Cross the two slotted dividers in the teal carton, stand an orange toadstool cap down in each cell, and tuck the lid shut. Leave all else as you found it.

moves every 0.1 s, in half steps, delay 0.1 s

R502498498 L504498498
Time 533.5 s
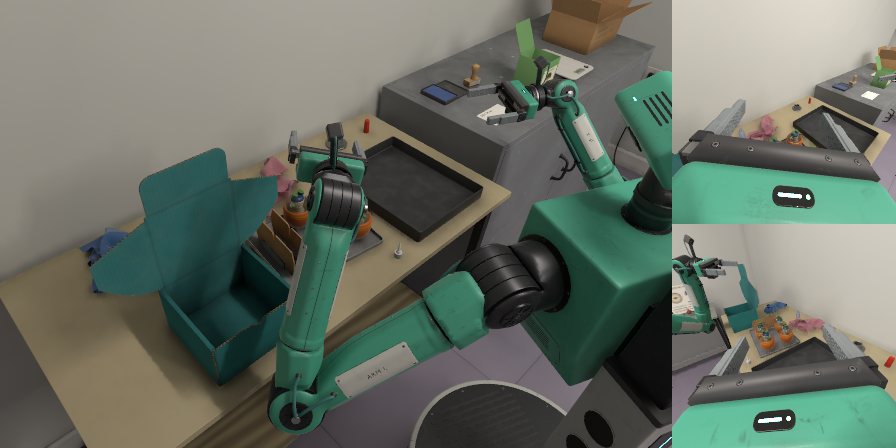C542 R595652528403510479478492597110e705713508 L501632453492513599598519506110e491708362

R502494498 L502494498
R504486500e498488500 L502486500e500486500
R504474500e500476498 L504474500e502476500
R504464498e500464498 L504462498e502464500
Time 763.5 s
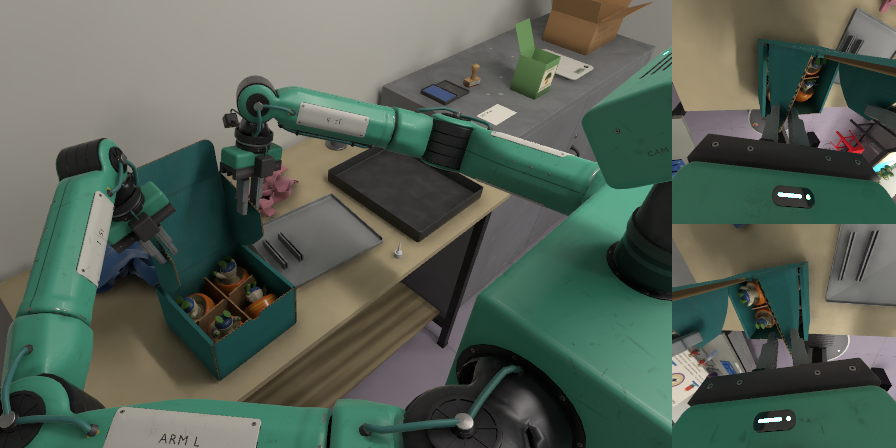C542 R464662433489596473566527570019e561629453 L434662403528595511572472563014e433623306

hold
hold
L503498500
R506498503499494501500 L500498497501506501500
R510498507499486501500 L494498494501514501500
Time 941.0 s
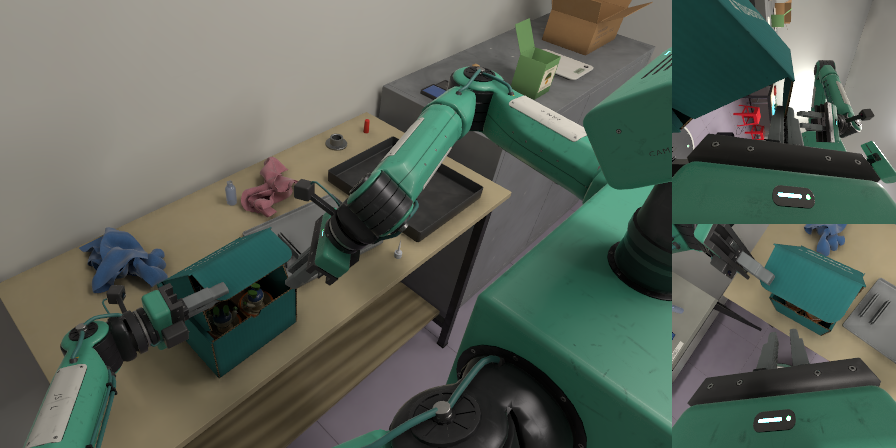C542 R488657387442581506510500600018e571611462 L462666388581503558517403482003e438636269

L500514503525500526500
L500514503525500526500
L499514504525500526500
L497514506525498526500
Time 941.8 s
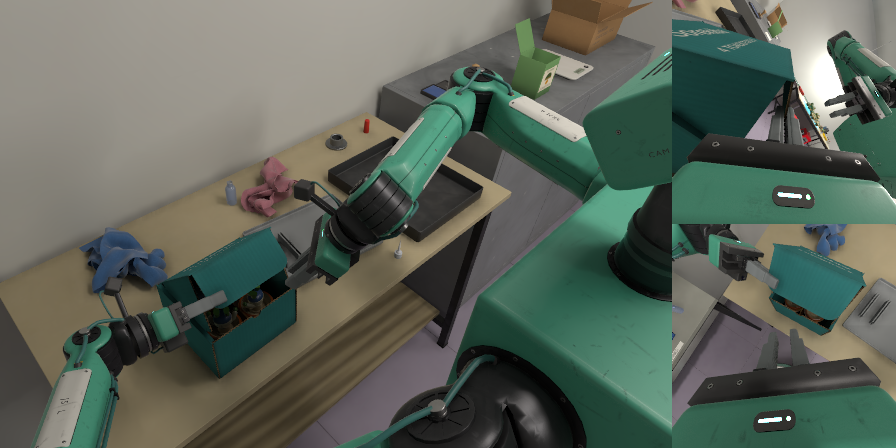C542 R488657387442581506510500600018e571611462 L459673391579509561548428450003e439640270

L499504504514500514500
hold
hold
L504498499500500503500
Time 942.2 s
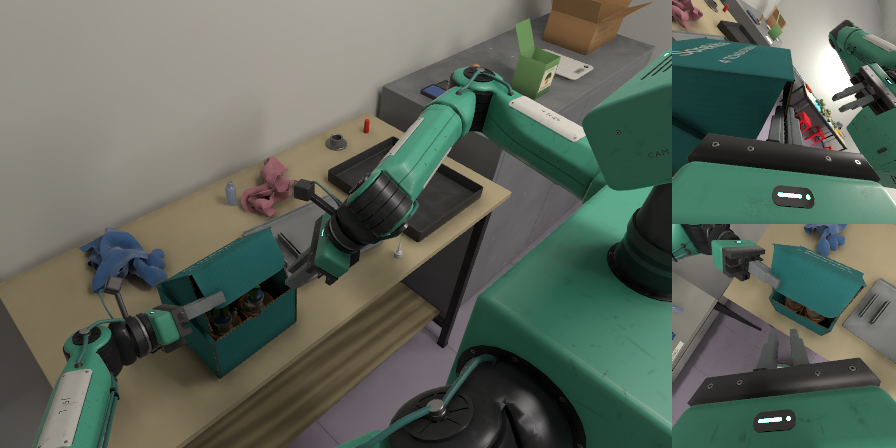C542 R488657387442581506510500600018e571611462 L459674391578510562552434445003e439641270

hold
hold
hold
L504494499497502497500
L506492497492502491500
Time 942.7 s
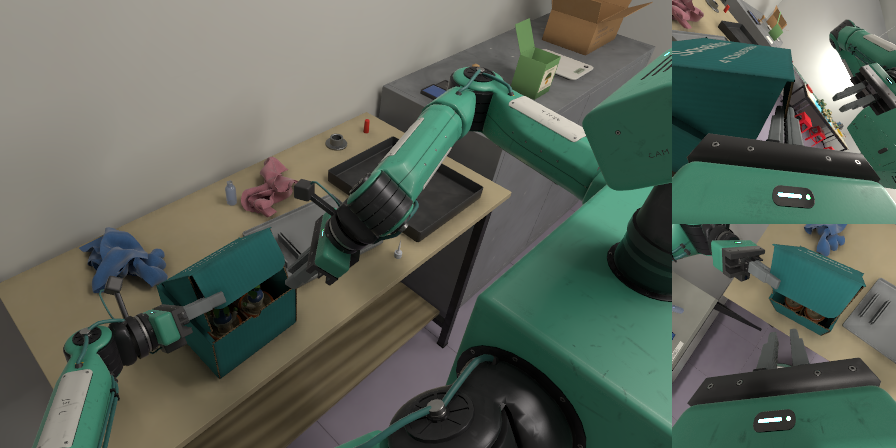C542 R488657387442581506510500600018e571611462 L459674391578510562552434446002e439641270

L509488494486500486500
L511486492482500482500
L511486492479502479500
L510484493477502477500
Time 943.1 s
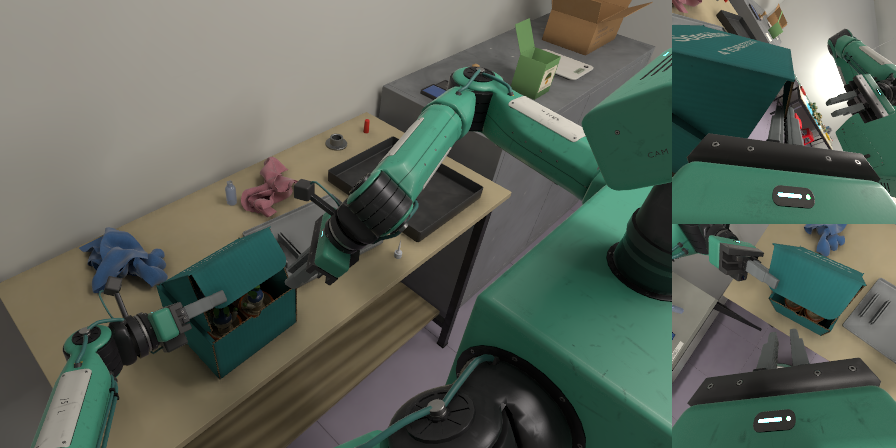C542 R488657387442581506510500600018e571611462 L460672390579509561543422455002e439639270

L509484494476500479500
L509484494477500480500
L507484496479500479500
L507482496477500477500
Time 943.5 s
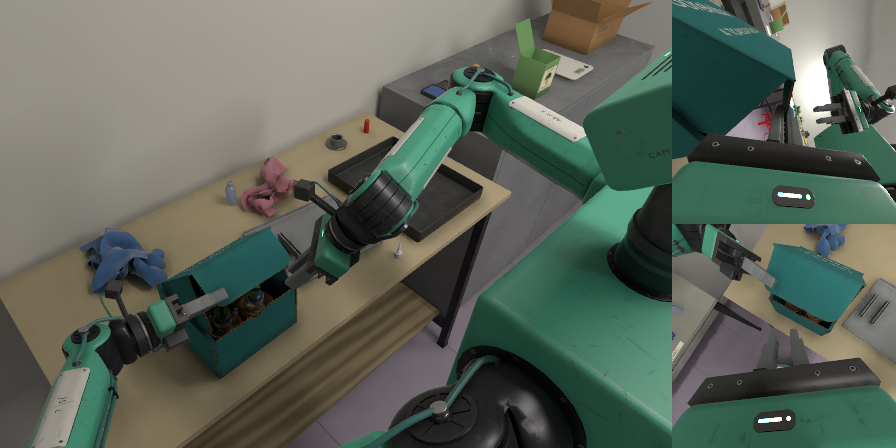C542 R488657387442581506510500600018e571611462 L461669389580506559529409470002e438637269

L506482497477500477500
L504482499479500479500e496488507
L504486499483500483500
L504490499489500489500
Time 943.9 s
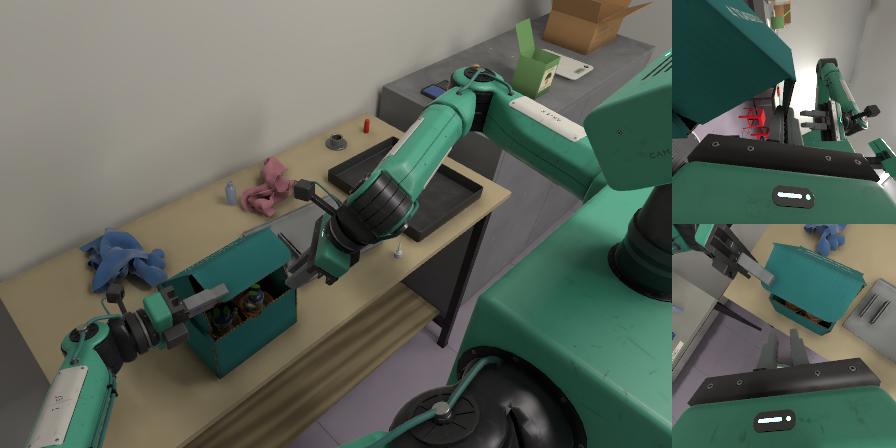C542 R488657387442581506510500600018e571611462 L462665388581503558513402486002e438635269

L503494500494500494500
L503498500
hold
hold
L503498500500500500509
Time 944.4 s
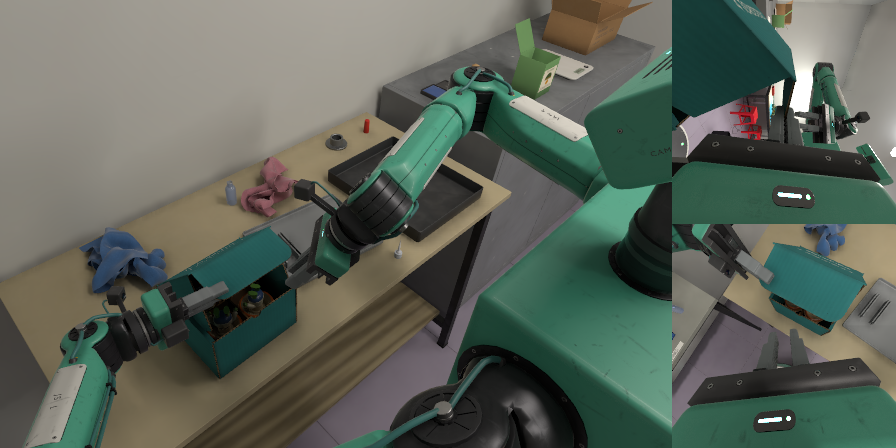C542 R488657387442581506510500600018e571611462 L462665388581502558510401490002e438635269

hold
hold
L503498500500500500510
hold
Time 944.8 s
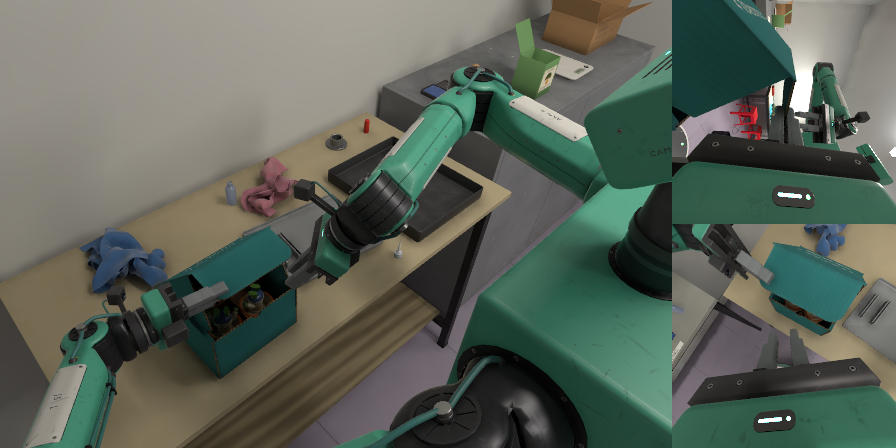C542 R488657387442581506510500600018e571611462 L462665388581502558510401490013e438635269

hold
hold
L503498500500500500508
hold
hold
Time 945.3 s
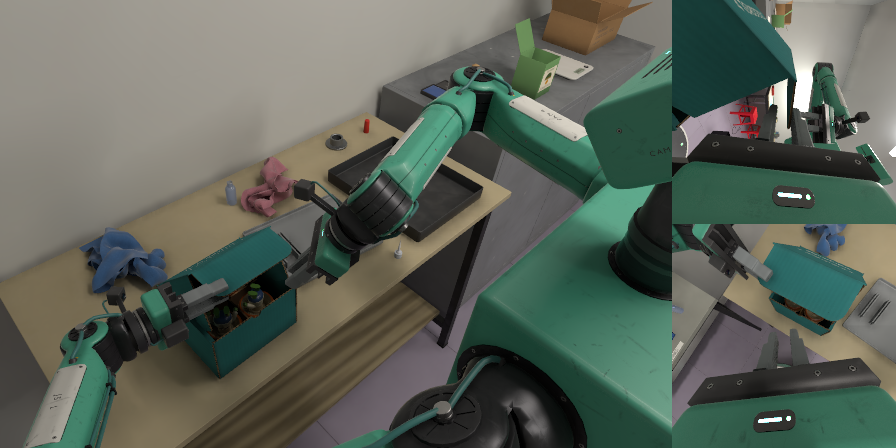C542 R488657387442581506510500600018e571611462 L462665388581502558509401490021e438635269

hold
L500498497500500500509
L496498493
L483496486
L470496476
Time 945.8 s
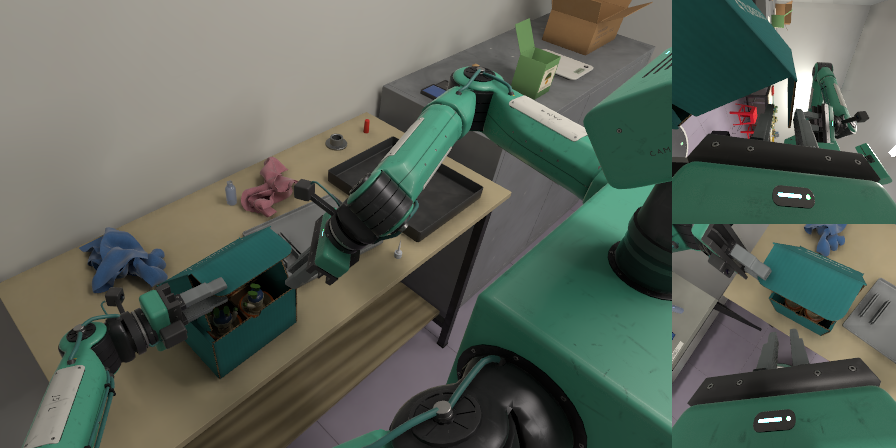C542 R488657387442581506510500600018e571611462 L461665387581502558509401490030e438635268

L458496472
L449496474
L445496481501502504500
L442498490506504509500
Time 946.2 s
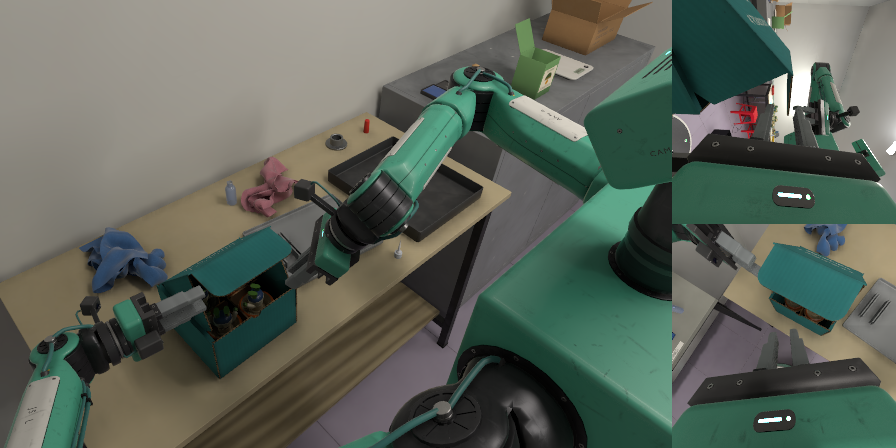C542 R488657387442581506510500600018e571611462 L450665382581502558509401490030e438634267

L451500496511508517496
L467502498515512524500
L480502500518512527495e490498535
L483502500520512528500
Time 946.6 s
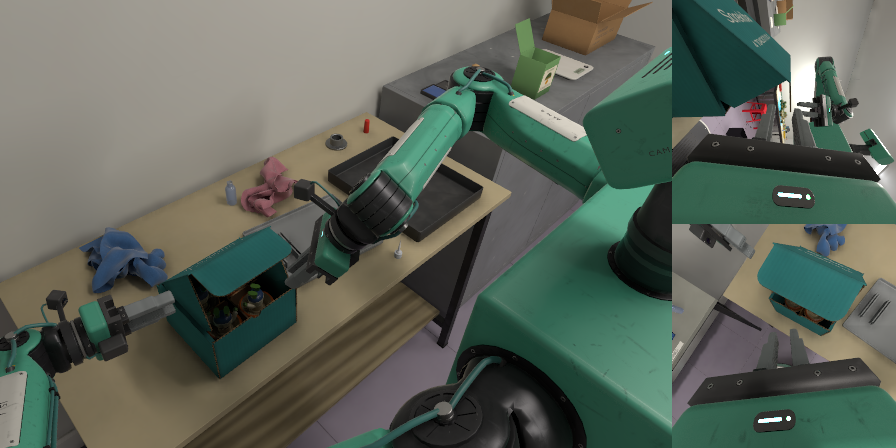C542 R488657387442581506510500600018e571611462 L440665381584508553522405480024e436634273

L482502504518514530497
L480504508517514528500
L480508517518512527500
L479508527520512528500
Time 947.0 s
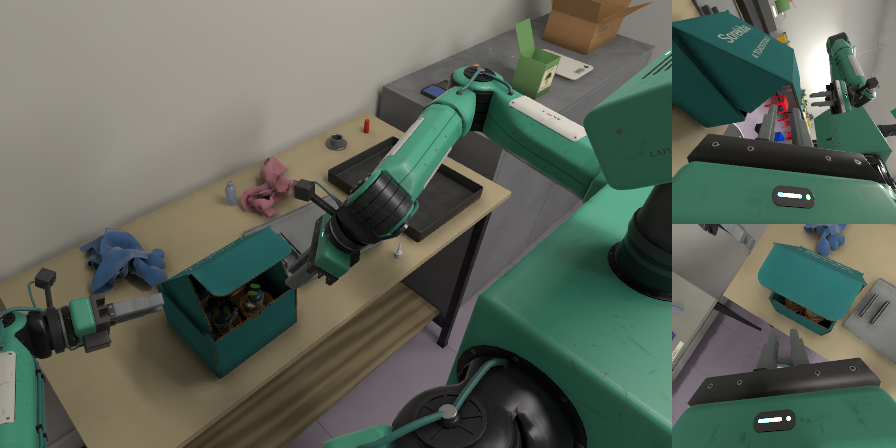C542 R488657387442581506510500600018e571611462 L435667382587519546538415464021e435634280

L480510534518514530479
L480512540518512530500
L481512544518512530500
L480514548518512530500
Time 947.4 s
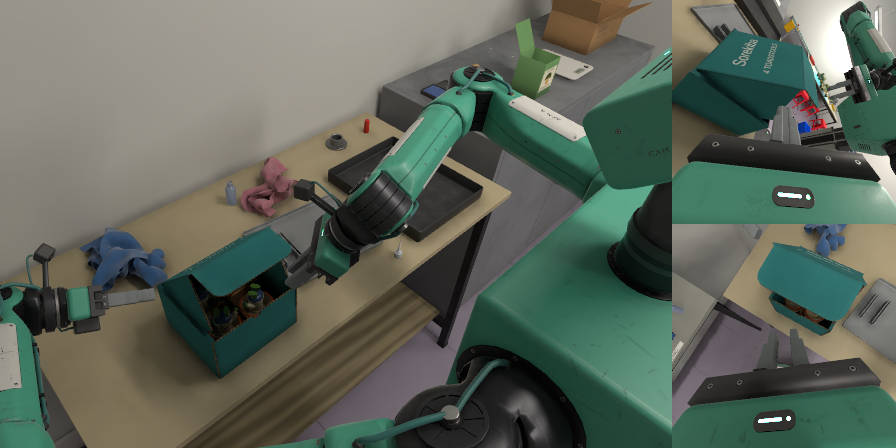C542 R488657387442581506510500600018e571611462 L429670390586531541550431447000e434634292

L479516555518514527500
L480518562518514527500
R484498501500500500482 L483520565518512530500
R452498503 L483522562518512530500
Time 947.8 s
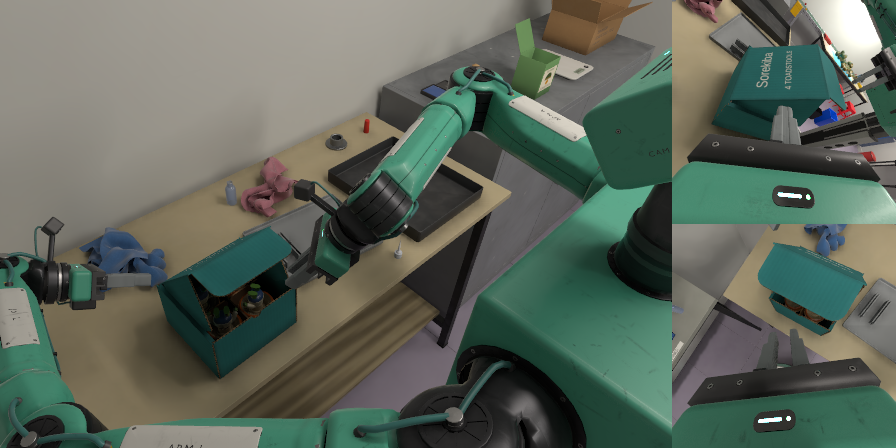C542 R487657387442581506510500600018e570611461 L424674403582542538556451433000e436634310

R428500504499498501500 L486528557518512530500
R421500505 L490534555518512530500
R421500505 L496542555518512530500
R424498505501498501500e462496470 L504556558518512530500
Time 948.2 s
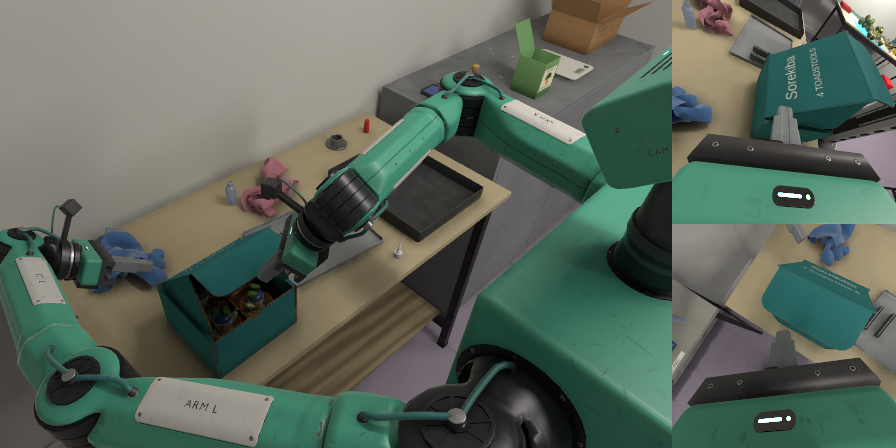C542 R471657388442581505509500600000e562612456 L420681415575554537557474422000e440635326

R442498504 L511572554518512530500
R475496503 L521584547520512528500
R497498500 L521568533514508523500
L514532514
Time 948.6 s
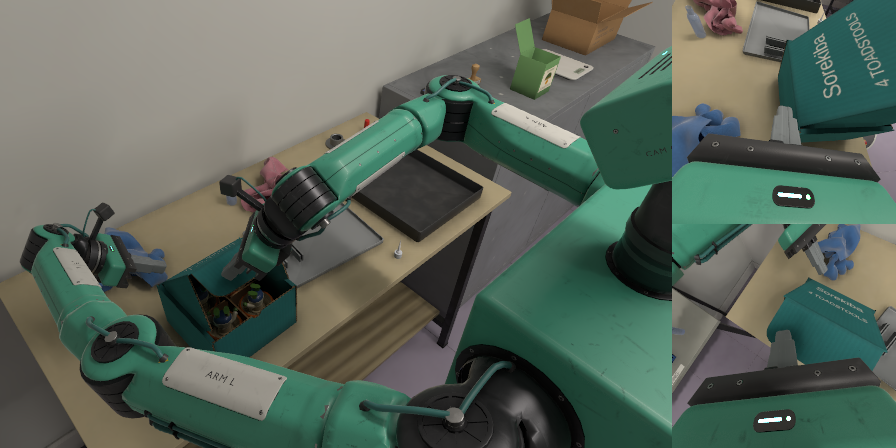C542 R461658389442581505508500600000e559611453 L423697427567563539552497414000e446640336

hold
hold
hold
hold
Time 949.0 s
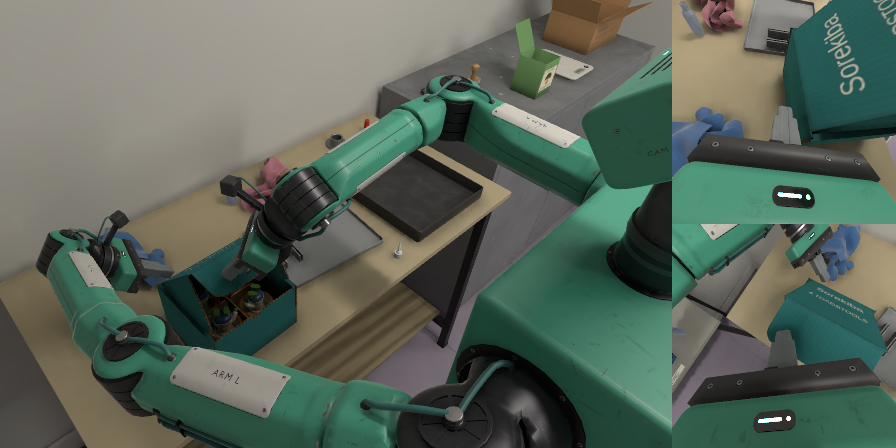C542 R461658389442581505508500600000e558611453 L423700428566564539552500414000e446640336

hold
hold
R506498500 L506494497
L507494496
hold
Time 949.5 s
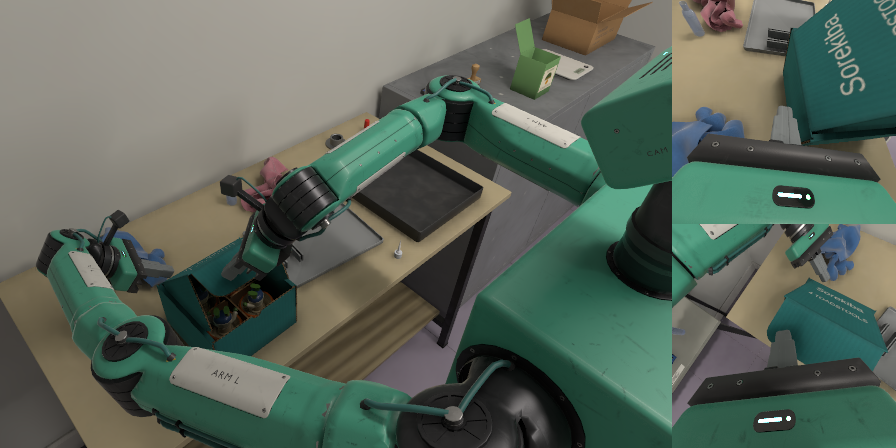C542 R461658389441581505508500600000e559611453 L423699428566564539552499414000e445640335

hold
hold
R503502500 L509498492501502501500
R506508500499500501500 L514498486
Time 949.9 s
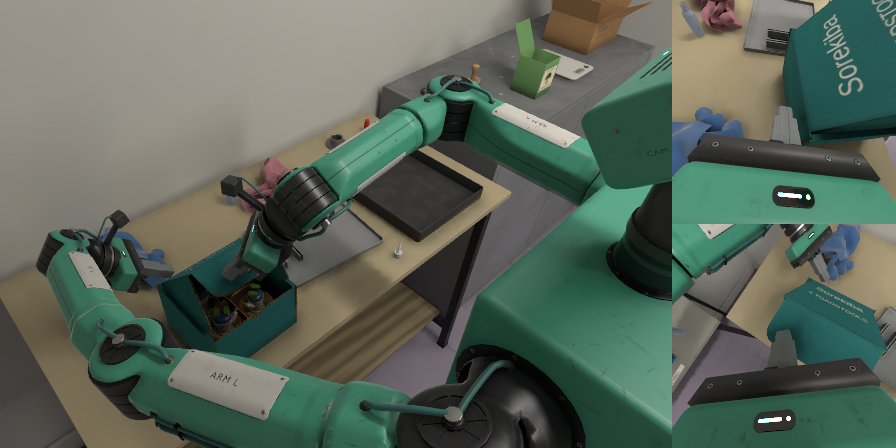C542 R461658389441581505508500600000e559611453 L424699428566564539551500414000e445640334

R506510497 L514498483e490498482
R506510497 L513496487
R504508499 L510496490
R504508501 L509498494500502500500
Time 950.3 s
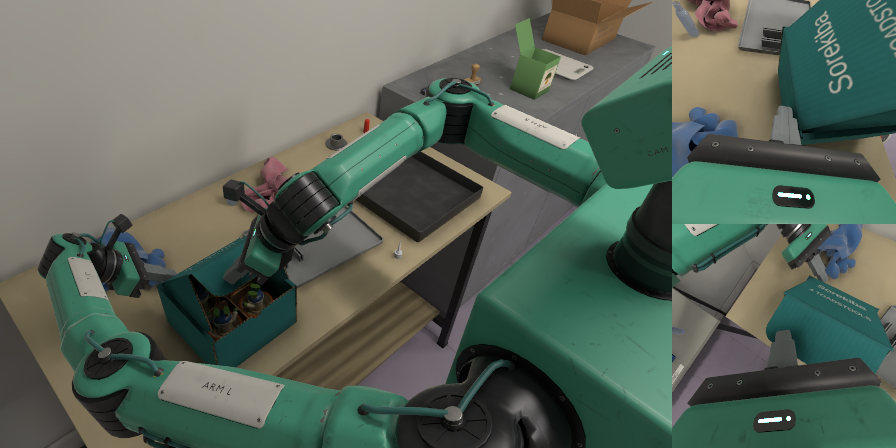C542 R462660388441581505508500600000e559613453 L426699425566565539551500414000e442640328

R501506501 L506498497
R501506501
R501508501
R501512501
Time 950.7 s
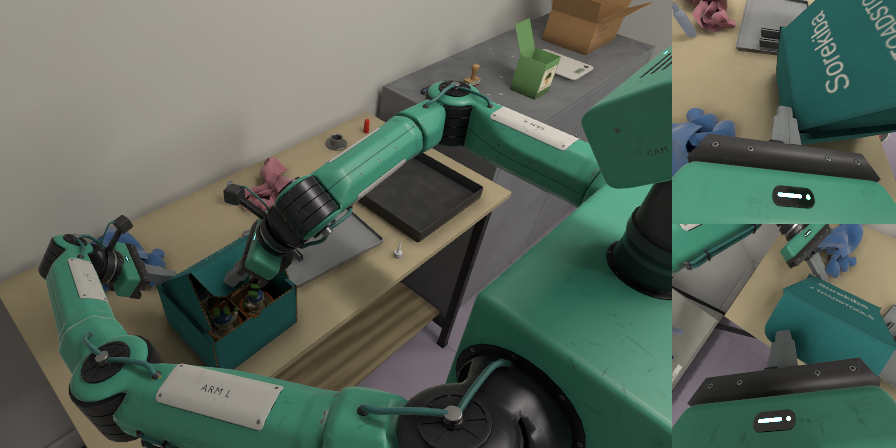C542 R462662389441581504508500600000e559614453 L426700424566564539550500414000e442640328

R501514501
R500514503
R500516503
R500516503
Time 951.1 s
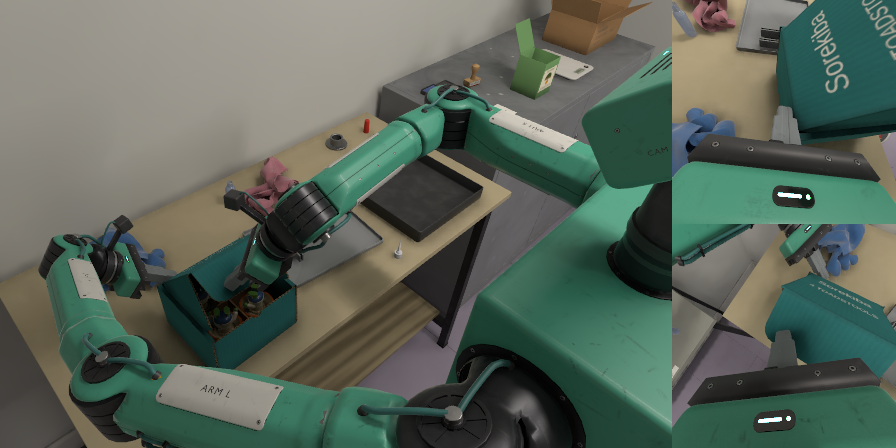C542 R461665389441581504508500600000e559617453 L426700424566564539550500414000e442640328

R501516501
R501516501
R500518503
R499518504
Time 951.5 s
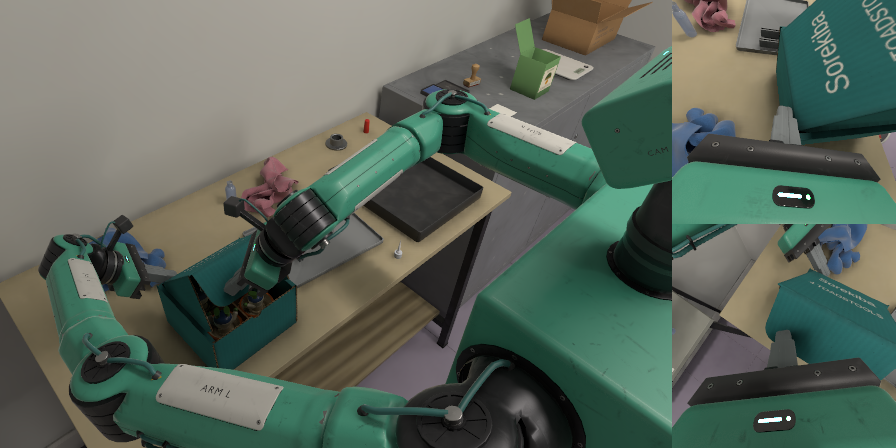C542 R461669390441581504508500600000e559619453 L426700424566564539550500414000e442640328

R499518504
R500516503
R501510501
hold
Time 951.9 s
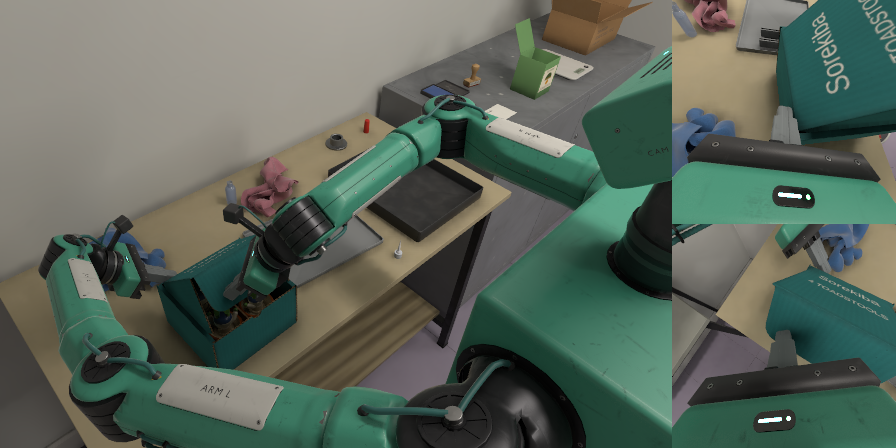C542 R460673390441581504508500600000e559621453 L426700424566564539550500414000e442640328

hold
hold
R501502501
R501506501
R501510501
